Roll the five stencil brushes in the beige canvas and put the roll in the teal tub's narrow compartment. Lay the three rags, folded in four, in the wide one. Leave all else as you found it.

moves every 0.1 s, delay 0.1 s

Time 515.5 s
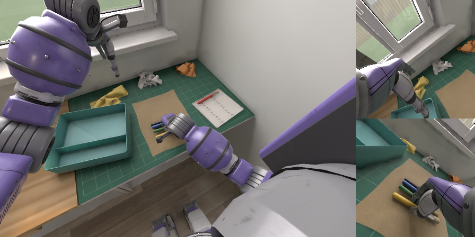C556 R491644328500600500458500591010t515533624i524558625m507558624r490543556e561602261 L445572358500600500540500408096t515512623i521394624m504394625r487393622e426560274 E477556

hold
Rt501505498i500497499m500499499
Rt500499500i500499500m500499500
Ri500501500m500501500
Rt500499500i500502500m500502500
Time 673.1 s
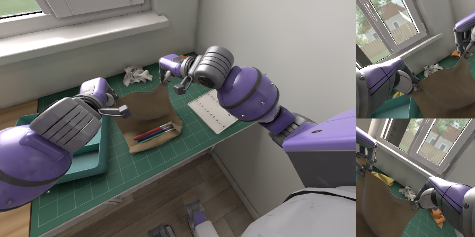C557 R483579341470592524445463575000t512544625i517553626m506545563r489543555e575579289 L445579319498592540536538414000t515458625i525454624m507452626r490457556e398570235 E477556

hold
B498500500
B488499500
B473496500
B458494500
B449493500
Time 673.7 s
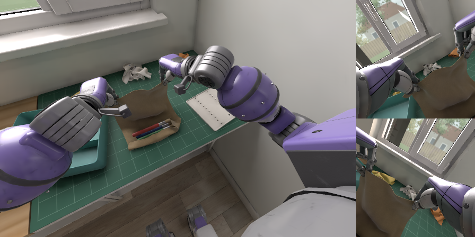C557 R489583341470592523445463575000t512544625i517553626m506545563r489543555e580583290 L451583319499592539535537414000t515458625i525454624m507452626r490457556e403574236 E477556

B447494499
B452494499
B465496500
B482498500
hold
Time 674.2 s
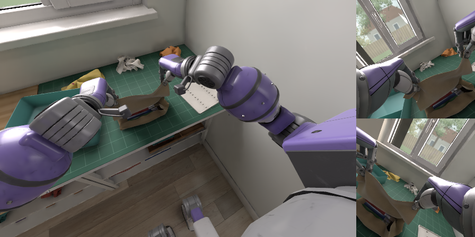C557 R487582341470592525446462575000t512544625i517553626m506545563r489543555e576582289 L448582320499592540534538414000t515458625i525454624m507452626r490457556e399573238 E477556

hold
hold
hold
hold
hold
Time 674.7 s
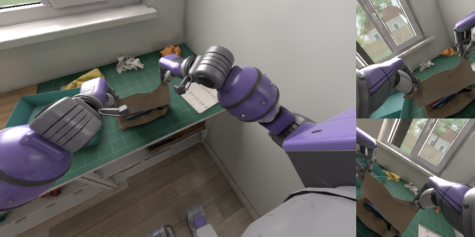C557 R487582341470592524446463576000t512544625i517553626m506545563r489543555e577582288 L448582320499592540534538414000t515458625i525454624m507452626r490457556e399573237 E477556

hold
hold
hold
hold
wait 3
R502501497501500501500 L501501497501500500500
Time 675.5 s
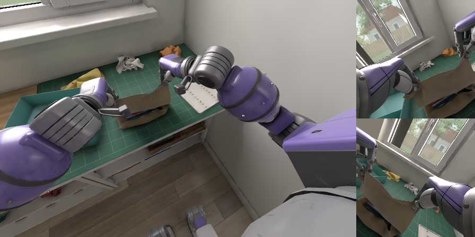C557 R487582341470592524446463576000t512544625i517553626m506545563r489543555e577582288 L448582320499592540534538414000t515458625i525454624m507452626r490457556e399573237 E477556

R503501494502500501500 L503501494502500501500
R506502489503500502500 L506502490503500501500
R507503486503500503500 L508503487504500502500
R508504485504500503500 L508504485505500502500
R508504485504500503500 L508504485505500502500
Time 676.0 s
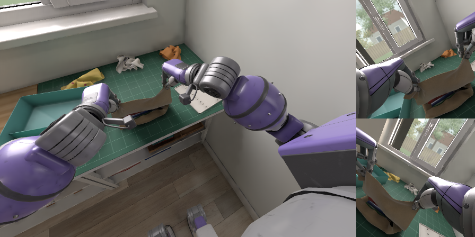C557 R489583337467590528447458574000t512544625i517553626m506545563r489543555e581583284 L450583316497590544533543416000t515458625i525454624m507452626r490457556e400575235 E477556

R508505485504500503500 L507504485504500502500
R508505486504500503500 L507505486504500502500
R508507487504500503500 L507507487504500502500
R507509487503500503500 L507509487504500501500e501505489
R507510487503500502500 L507510488504500501500
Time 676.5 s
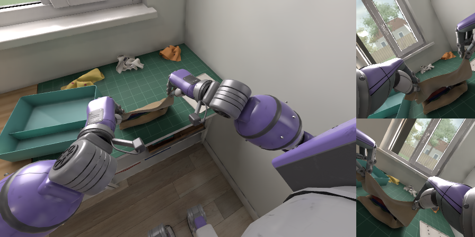C557 R493586330462586535450450570000t512544625i517553626m506545563r489543555e588585272 L454586309494586551532550419000t515458625i525454624m507452626r490457556e401580229 E477556

R507510488503500502500 L506510489504500502500
R507511488504500502500 L507511488504500502500
R506510488503500503500 L506510488503500501500
R505508490503500502500 L505508491503501501500
R504506494 L504506494
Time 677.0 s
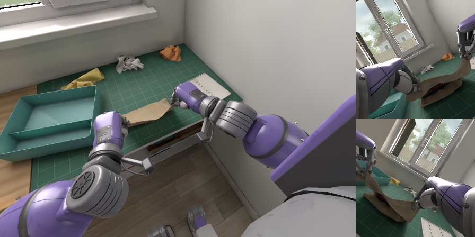C557 R496591323459582539452444567000t512544625i517553626m506545563r489543555e593586259 L457591303493582557531556423000t515458625i525454624m507452626r490457556e402583223 E477556

R502504497
hold
hold
hold
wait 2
R501504498501500501500 L501504498501500500500
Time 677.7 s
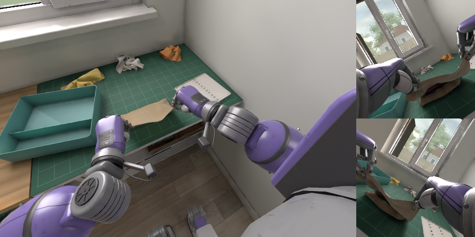C557 R497592322459582540452443567000t512544625i517553626m506545563r489543555e594586255 L458592302493581558530557423000t515458625i525454624m507452626r490457556e403584221 E477556

R502509496 L502509496502500501500
R504514494502500502500 L503515493502500501500
R504518493503500502500 L504519492503500501500e502504490
R504521492503500502500 L504521492503500501500e502504489
R504521492502500502500 L504521492503500501500e504504489
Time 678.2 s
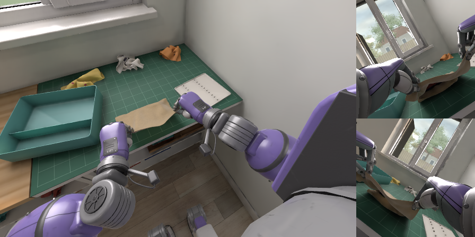C557 R498597320457580542453440565000t512544625i517553626m506545563r489543555e595586247 L459597300492579560529560425000t515458625i525454624m507452626r490457556e403585217 E477556

R504521492502500502500 L504521493503500501500
R504523493502500502500 L504522494503500501500
R503523495502500502500 L502522496502500501500
R502523497502500502500 L502523496502500501500
R501523498502500501500 L501523497502500501500
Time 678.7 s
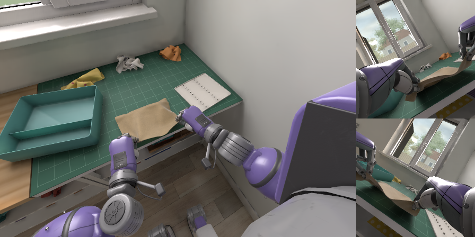C557 R500609317454576545455436563000t512544625i517553626m506545563r489543555e592588235 L461608296490576564528564428000t515458625i525454624m507452626r490457556e405588211 E477556

R501522498502500501500 L501522498502500501500e504503498
R501517498 L501518499502500501500e503502500
R501513498501501501500 L501513499
R501507499 L500507499
L500502499
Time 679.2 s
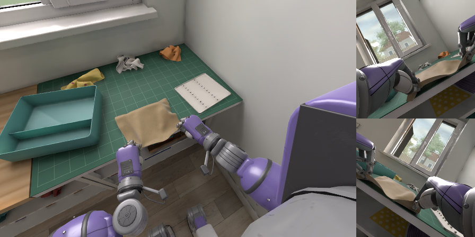C557 R500618316453574548457433561000t512544625i517553626m506545563r489543555e588590228 L461618296489574567527567431000t515458625i525454624m507452626r490457556e407589209 E477556

hold
hold
hold
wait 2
R500499501
hold
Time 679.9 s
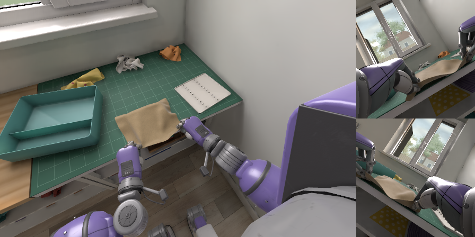C557 R500619315453574548457433561000t512544625i517553626m506545563r489543555e587590227 L461619295489574566527567431000t515458625i525454624m507452626r490457556e407589209 E477556

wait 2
Rt505529488i505474487
Rt504516495i502490496m500495508r501498504
Rt502485502i499520503m499504536r500495527
Rt501459502i502540502m498538559r499518558
Rt498447498i501543500m501564551r498555561
Rt502459496i502528497m500556525r498567537
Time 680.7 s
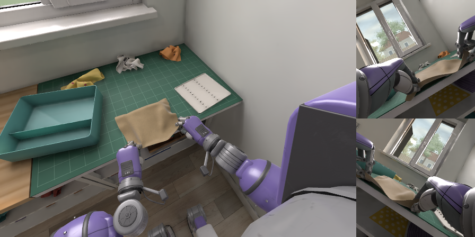C557 R500619316453574548457433561014t513530627i517571629m505548601r489537585e587590227 L461619295489574566527567431000t515458625i525454624m507452626r490457556e407589209 E477556

Rt503478496i502511498m499523504
Ri502510497m499510499
Rr500507498
Lt503470485i493514493m498514492
Lt504471486i495510495m498513492
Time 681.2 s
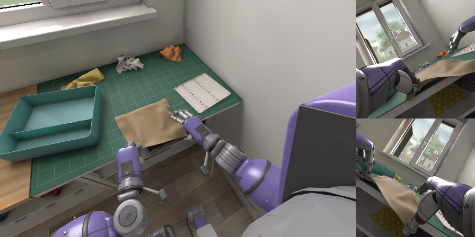C557 R500619316453574548457433561096t515488623i520601626m505605626r487604622e587590227 L461619295489574566527567431000t515458625i525454624m507452626r490457556e407589209 E477556

Lt502487495i500494502m500502498r500503505
Lt500518503i501468505m501476504r500505528
Lt500545501i497448502m499454502r498479559
Lt499553499i496456499m499453500r497443559
Lt500536496i498469495m497470497r498431534
